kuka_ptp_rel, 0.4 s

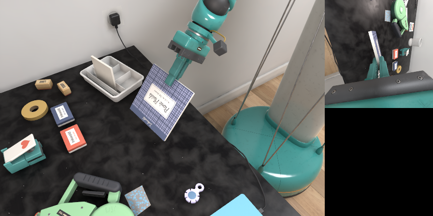R joints -27 3 29 31 38 -30 -48, 647 -36 902, 64 8 -77, 75 16 64, 6. Torso joints 735. Camera 914 376 1333, -33 -59 -74, -85 53 -3

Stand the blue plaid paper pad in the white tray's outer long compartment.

PTP_REL {A1 -4.80, A2 6.71, A3 1.59, A4 -7.19, A5 15.26, A6 -5.26, A7 -21.38}
GRIP(0.4)
